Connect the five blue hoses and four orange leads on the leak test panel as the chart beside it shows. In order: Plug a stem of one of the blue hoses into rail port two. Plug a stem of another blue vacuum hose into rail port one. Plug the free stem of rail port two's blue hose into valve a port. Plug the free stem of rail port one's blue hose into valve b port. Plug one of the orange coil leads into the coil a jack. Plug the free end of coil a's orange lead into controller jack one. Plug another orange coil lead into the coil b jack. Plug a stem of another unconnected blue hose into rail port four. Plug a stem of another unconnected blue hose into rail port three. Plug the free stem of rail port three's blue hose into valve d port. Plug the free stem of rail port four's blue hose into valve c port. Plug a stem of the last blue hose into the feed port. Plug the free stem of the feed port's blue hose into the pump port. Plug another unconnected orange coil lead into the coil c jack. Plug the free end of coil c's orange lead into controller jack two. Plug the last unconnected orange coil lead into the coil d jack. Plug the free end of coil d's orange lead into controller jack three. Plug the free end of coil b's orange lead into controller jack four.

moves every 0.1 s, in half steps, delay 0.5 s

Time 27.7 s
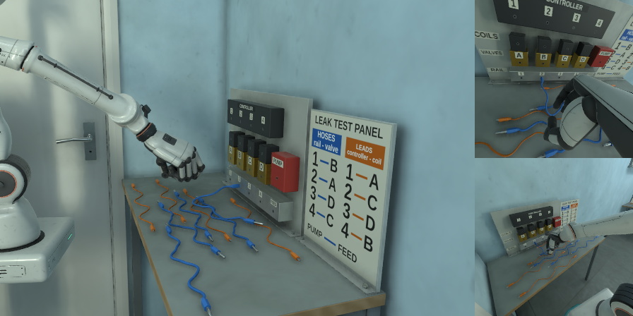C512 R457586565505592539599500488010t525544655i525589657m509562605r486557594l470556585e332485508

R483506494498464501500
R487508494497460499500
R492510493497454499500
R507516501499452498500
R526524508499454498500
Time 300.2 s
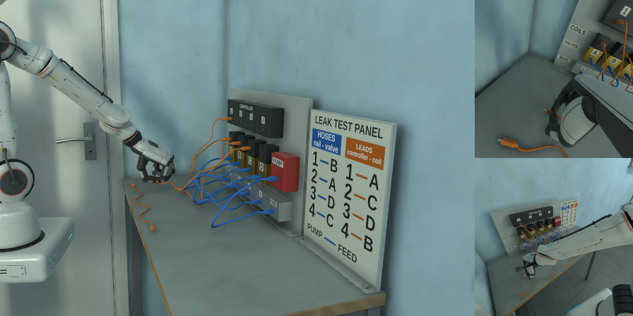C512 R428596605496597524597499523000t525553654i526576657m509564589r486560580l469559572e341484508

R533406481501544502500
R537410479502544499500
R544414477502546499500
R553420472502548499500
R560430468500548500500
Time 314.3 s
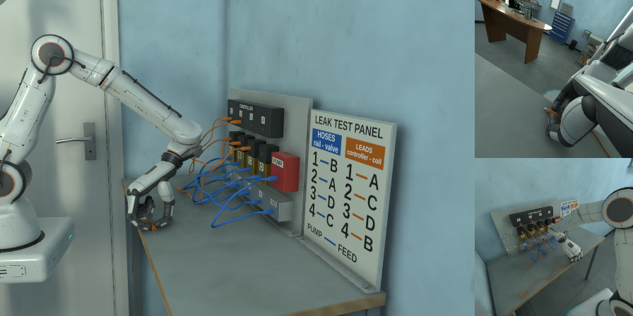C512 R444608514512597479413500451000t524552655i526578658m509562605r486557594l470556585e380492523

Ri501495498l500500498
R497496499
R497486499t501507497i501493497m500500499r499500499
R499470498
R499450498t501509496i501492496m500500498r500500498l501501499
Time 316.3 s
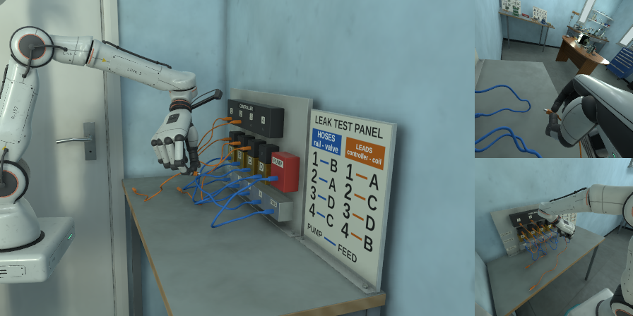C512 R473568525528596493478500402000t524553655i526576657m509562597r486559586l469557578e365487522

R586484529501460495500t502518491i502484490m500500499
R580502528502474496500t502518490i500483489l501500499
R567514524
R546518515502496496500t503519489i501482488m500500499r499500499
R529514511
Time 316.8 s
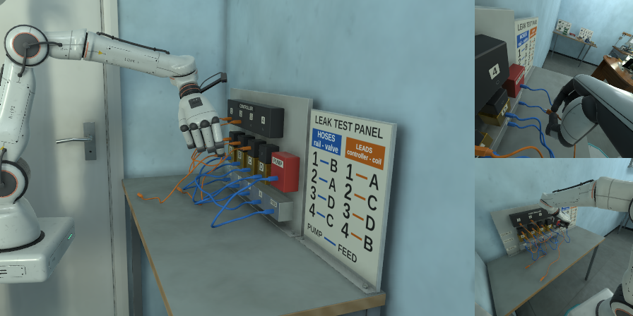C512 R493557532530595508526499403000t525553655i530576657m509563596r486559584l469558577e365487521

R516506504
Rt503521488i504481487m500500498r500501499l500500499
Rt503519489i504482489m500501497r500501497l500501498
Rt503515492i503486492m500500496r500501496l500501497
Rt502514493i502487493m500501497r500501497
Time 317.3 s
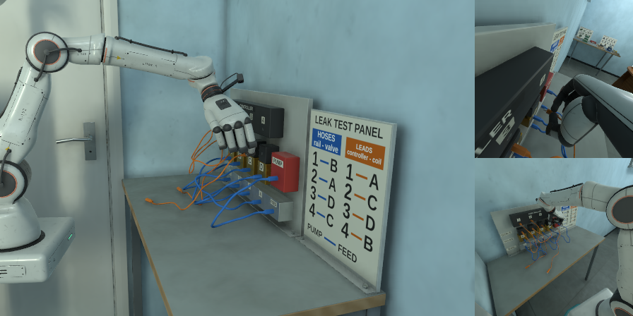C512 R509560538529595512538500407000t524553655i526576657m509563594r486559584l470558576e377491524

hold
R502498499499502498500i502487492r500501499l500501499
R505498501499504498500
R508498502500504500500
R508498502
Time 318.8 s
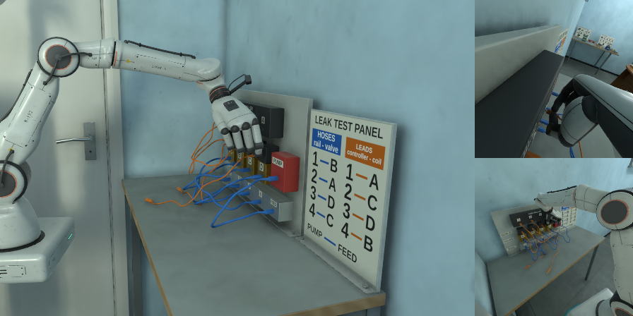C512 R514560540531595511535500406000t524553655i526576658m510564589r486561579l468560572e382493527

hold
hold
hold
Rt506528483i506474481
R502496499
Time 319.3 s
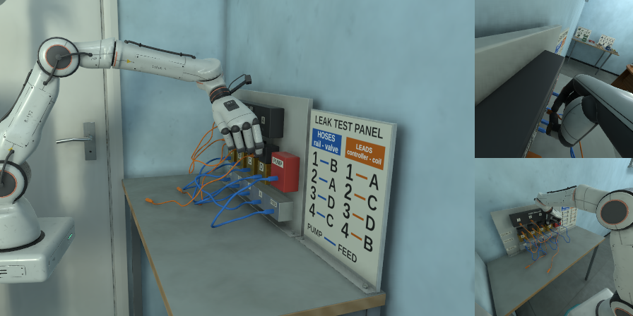C512 R514560540531594511535500406000t523554655i526576658m510564589r486561579l468560572e382493526

R505492501500498500500
R508492502
R511492503
R513494502
R514494504
hold
R510496501
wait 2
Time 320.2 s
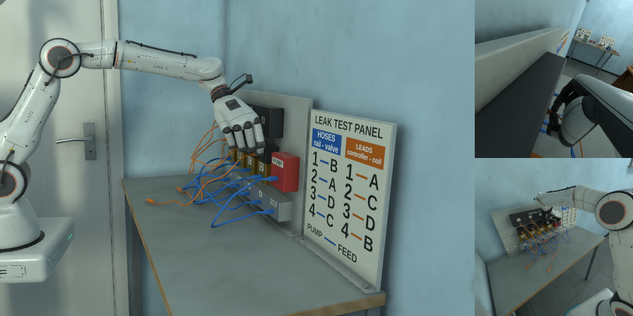C512 R515560541530595511535500406000t523554655i526576658m510564589r486561579l468560572e383494527

R502496499
R495496496
R495496496
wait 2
R496496498
R495496496
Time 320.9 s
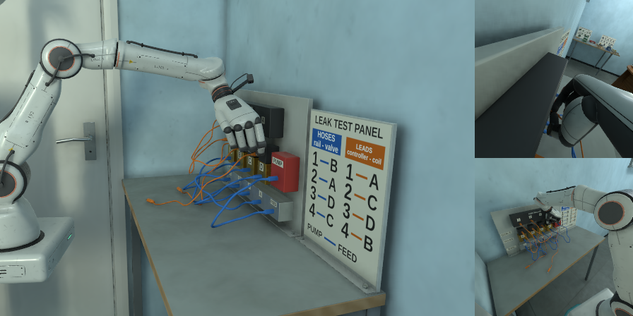C512 R515559541531594511536500407000t523554655i526577658m510564589r486561579l468560572e383494527

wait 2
R498496497
R499498498t503521488i504479486
Rt501507497i501492496
Rt500499500i500501500
R499498498t500499500
Rt500498500i500502500
R499500498t500498500i500503500
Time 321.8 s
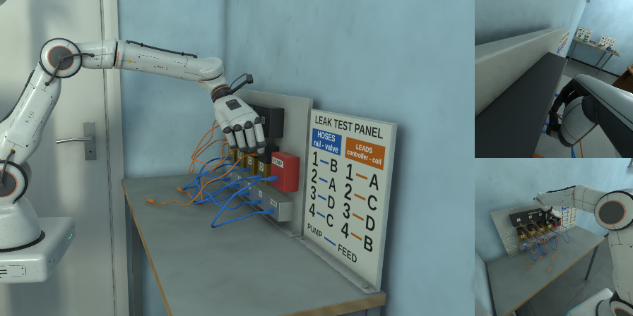C512 R515560541531595511536499407000t523554655i527576658m510564589r486561579l468560572e383494527

Rt500494500i499507500m500499502r500499502l500499502
Rt501487502i498512499m500499508l502496504
Rt501490500m500497511r500497509l502495506
Rt501497499i499505499m499498510r500498506l501499505
Rm499500507l500500504
Rm500500503r500500503l501500502
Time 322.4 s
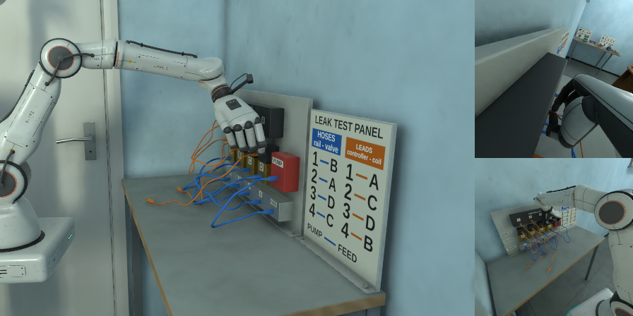C512 R515560541531594511536499407001t523550655i526581658m510564590r486561580l468560572e383494527

Rt500501500m500501503l501500502
Rt500501500r500500503l501500502
Rr500500503l500500503
Rr500500503
Rm500500501r500500503l500500503
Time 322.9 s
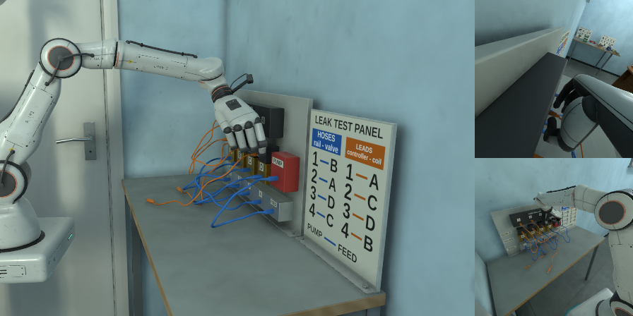C512 R515560541531594511536499407012t524542655i524591657m509561603r486558588l469556580e383494527

R496494498r500499502
R484480493
R469468486503498501500
R443466477503496501500
R421476474500492500500
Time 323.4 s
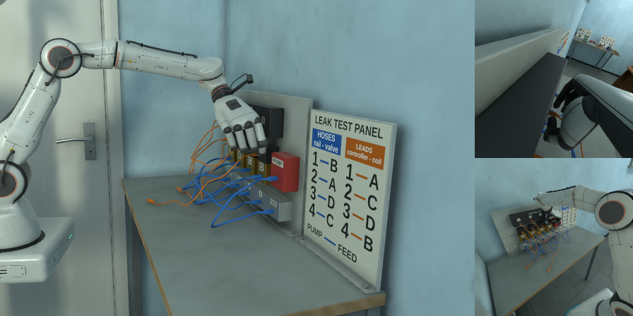C512 R515560541531594511536499407012t524543655i524591657m509562605r486558593l469556584e383494527

R404492481498476501500t501504499i501496499m500500499r500500499l501500499
R399508493499460503500t500501500i500498500m500501500r499500500l501500500
R403516500500452504500t500505498i501495498m500500498r500500498l500500499
R406520505498448504500t500499500i500501500m500500501r500500501l500500501
R411520509498446504500t500499501r500500501
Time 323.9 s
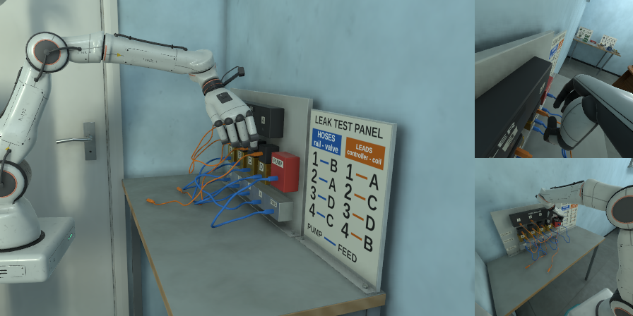C512 R504554537531594513539500408012t524543655i524591657m509562605r486557594l469556585e370488522

R415522512499444503500
R419520512499446503500
R422522512499446503500
R424522516499448503500
R431522516499450503500
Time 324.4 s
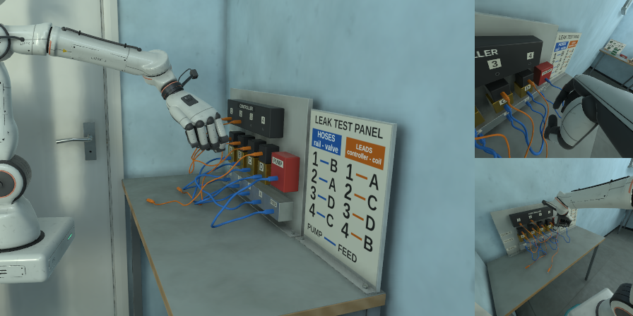C512 R480558538522595522572499430007t525546654i525588656m509562605r486557593l470556585e345484513

R435524523499448503500
R443526533499448503500
R450528545499448503500
R453534554499446503500
R451538560501444502500
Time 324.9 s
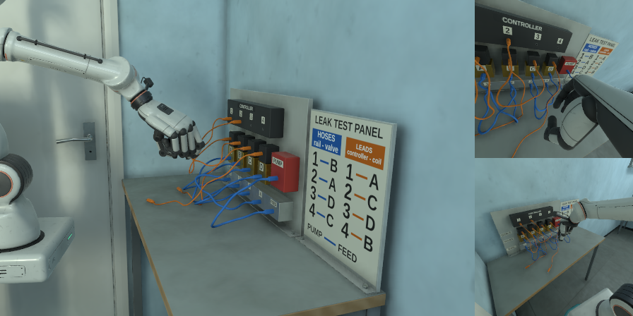C512 R456565543507596527598499478009t524545655i525589656m509562606r486557594l470556585e318489507

R449540559501446502500
R450550554501450502500
R454568549501454502500
R467578535504468502500
R484574516504484502500
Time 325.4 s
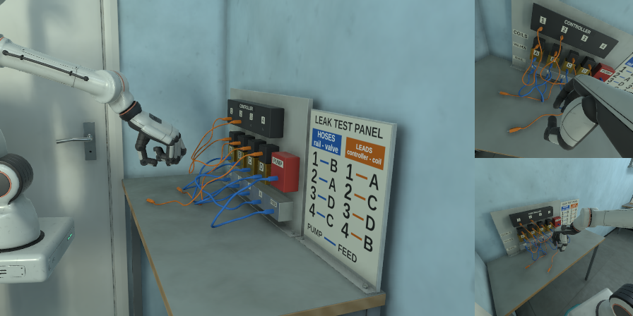C512 R441574555494597524596499528009t524545655i525589656m509562606r486557594l470556585e316489507

R496560505
R500544500
R500522500
R500506500
hold
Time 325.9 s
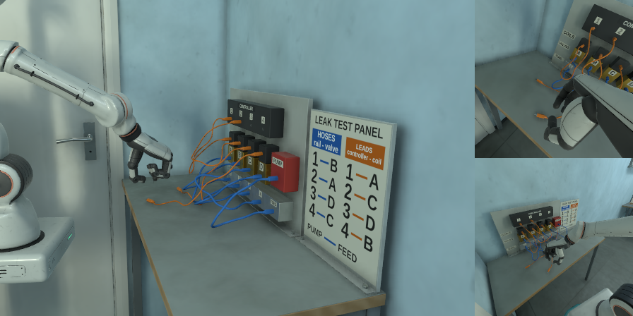C512 R430592565486597519581500559009t525545655i525589656m509562606r486557594l470556585e325487508

hold
hold
hold
R500500500
R501500502
hold
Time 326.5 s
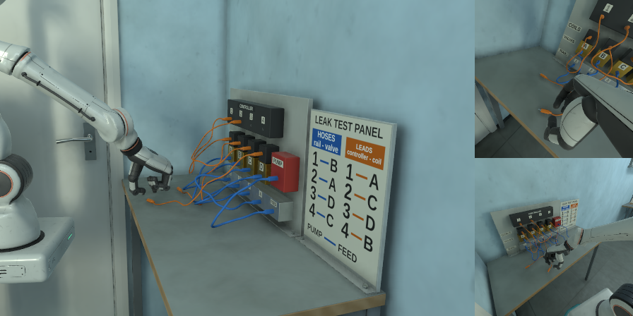C512 R430598566485597520581500559009t525545655i525589656m509562606r486557594l470556585e329486509

hold
R499512507
R500526516
R501536518499502498500
R502536515
R500528509
R500516504
hold
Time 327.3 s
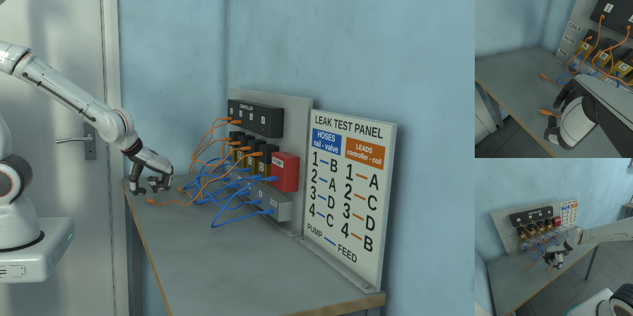C512 R430599567485597520581500559009t525545655i525589656m509562606r486557594l470556585e330486509

hold
R499500498
R499500498t500503500i500498500
Rt500505500i500495500
Rt500505500
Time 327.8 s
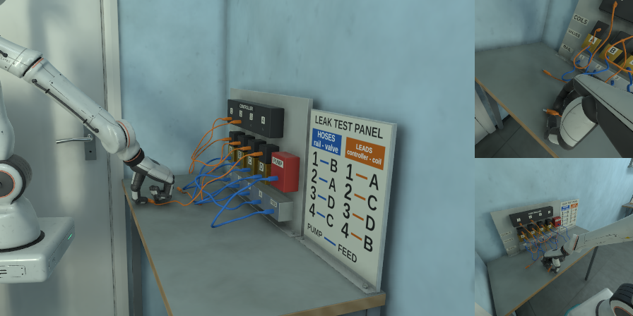C512 R431608570486597519581500559009t525545655i525589656m509562606r486557594l470556585e337485510

Ri501495500
Rt500502500i501495500
Rt500502500i501495500
Rt500503500i500495500
Rt500504500i500495500
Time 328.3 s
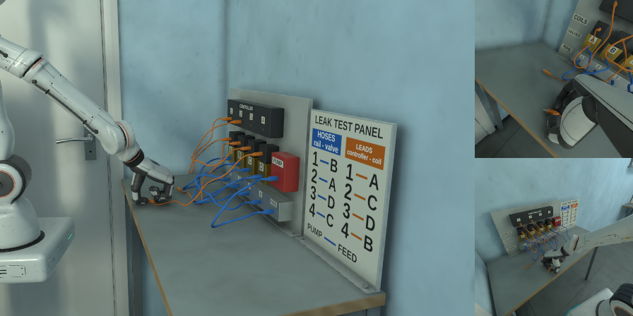C512 R431608570486597519581500559004t525548655i525586656m509562605r486557594l470556585e337485510

Rt500504500i500495500
Rt500503498i500496498m500500499r500500499l500500499
Ri501496497m500500498r500501497l500500498
Rt500506497i501494497m500500497l501500497
Rt501507497m500500496r500501497l501501497
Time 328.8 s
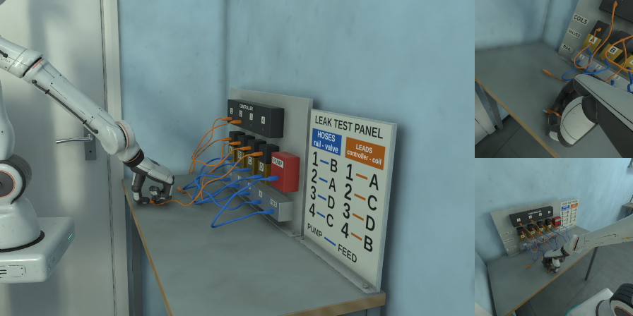C512 R431608570486597519581500559000t525552655i526579657m509562605r486557594l470556585e337485510

Ri501494497r500500497l501501497
Rt501508497i502493497m500500497
Ri502492496r500500498
R500496500
R500486500t500509495i501491495m500500499l500500499
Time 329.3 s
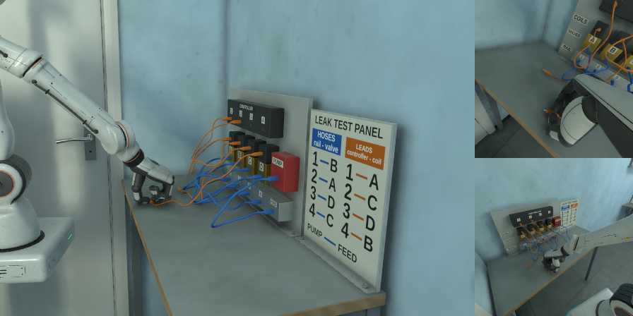C512 R431608570486597519581500559000t524553655i526578657m509562603r486558592l470556583e337485510

R499470498
R499450498
R505430497501506502500t501510495i502489494m500500499r500501499l500500499
R513412495501518502500
R520406491501530502500t501511494i502488493m500500499r500501498
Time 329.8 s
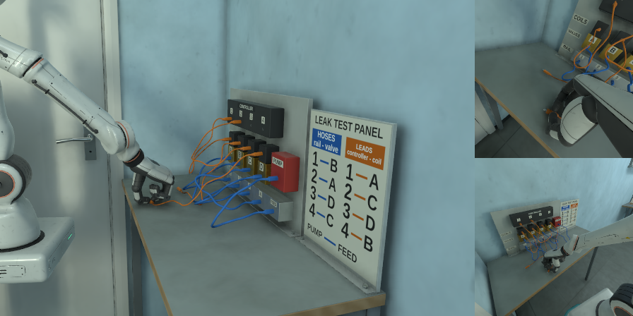C512 R431607570486597519581500559000t525554655i527578657m509562599r486558588l470557580e336485510

R526414490501536502500
R529422490501540502500t501512494i502487493m500501499l501500499
R529428490501542502500
R528432489500542500500t501514493i503486492m500500499l501501499
R529432490500542500500
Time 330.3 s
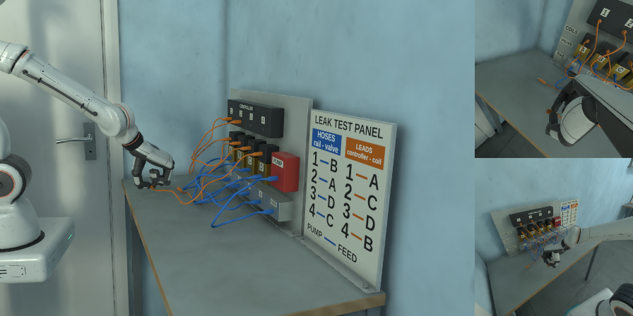C512 R433590570488597522586499551000t525554655i526578657m509562598r486558587l469557579e323487506

R534432490500546500500t501515493i503485491m500500499r499500499
R537432488500548500500
R541432488500550500500t501516492i503484490m500500499r500500499l500500499
R548432487500554500500
R551438485501554497500t502516491i502483489m500500499r500501499
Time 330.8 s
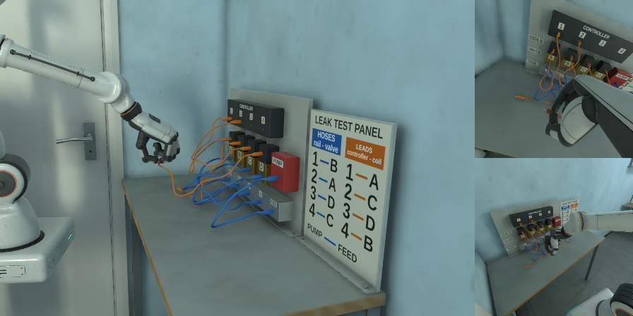C512 R440570567496596527599500514000t525554655i526577657m510562597r486559586l470557578e317490501

R556446484501554497500t503517490m500500499l501500499
R562452483499554498500t505518490i498483489m500500498r499501499
R567460485500552500500
R573468483500552500500t505519490i504481488r500500499
R580474482499554498500
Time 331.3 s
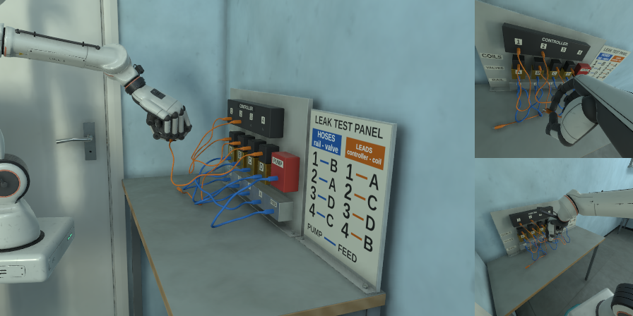C512 R452551564509596528595501467000t523554655i534576657m510562595r486559585l469557577e325487501

R585480484501554497500t505520489i503480486m500501499r500500499l500501499
R590488488501550497500
R598504499499540498500t506521488i504479485r500501499
R593518509499528498500
R574524517499514498500t506522488i505478485m500500499r500501499l501500499
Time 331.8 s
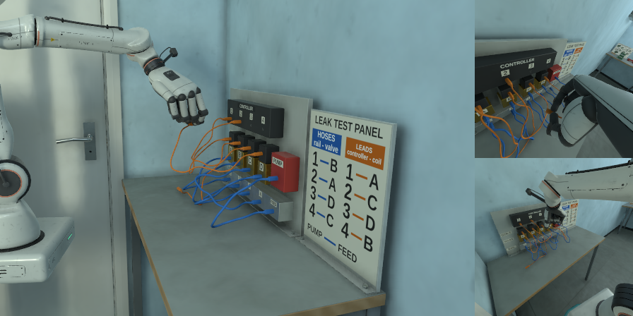C512 R470539558522595521567501426000t523554655i527577657m510562593r486559584l470557576e345484513

R556524517499504498500t506523487
R534516511i504477484r499500499
R517508506
R506502503t507524486i505477483m500500499r500500499l500500499
Rt506521489i504479486m500501498r500501498l500501498
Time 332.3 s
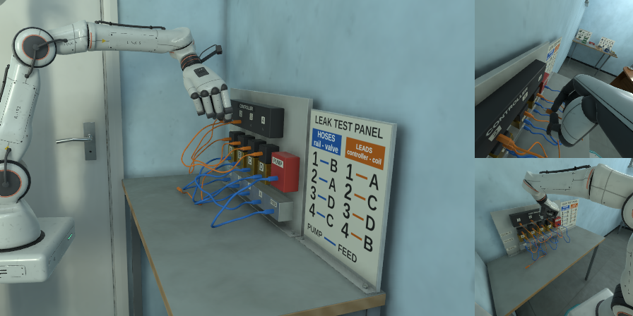C512 R495539557530595512535501406000t523554655i527577657m510563592r486560583l469558575e373490529

Rt505517491i503483489m500501496r500501497l500501497
R498498497t505513494i502487492r500501497l500501498
Ri503487492r500501498
Rm499500500r500501500
hold
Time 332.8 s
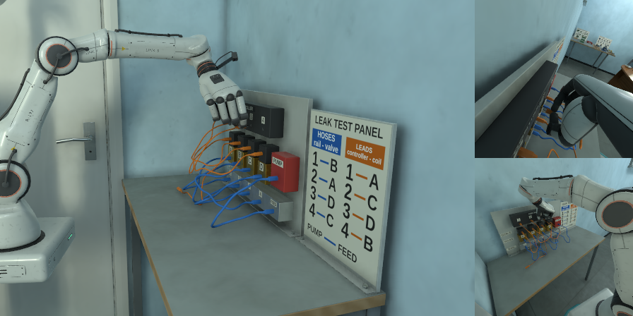C512 R502543560530595511535500406000t523554655i527577657m510563591r486560581l469558574e377492531

R495496496
hold
hold
hold
hold
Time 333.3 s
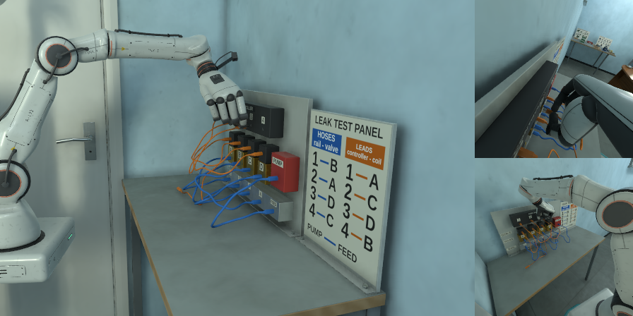C512 R502543560530595511535500406000t524554655i527577657m509564588r486561579l468560571e377492531

hold
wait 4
R499498498
R502498499
R507498501
R507498501499498498500
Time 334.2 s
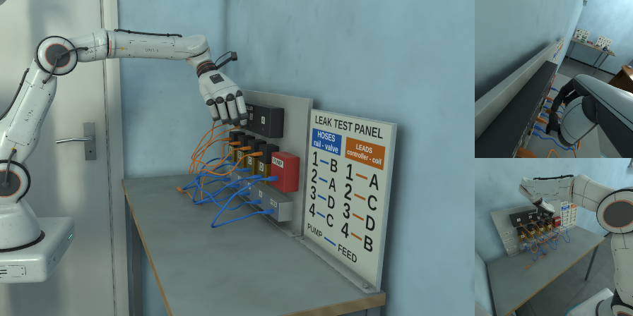C512 R502542560530595511535500406000t525554655i528577657m509564588r486561579l468560571e377492531

R507498501
R505498501
R505498501
R507498501t504514493i501486491m500500501l501500501
R507498501t505517491i502483489
R507498501t506520489i505481487
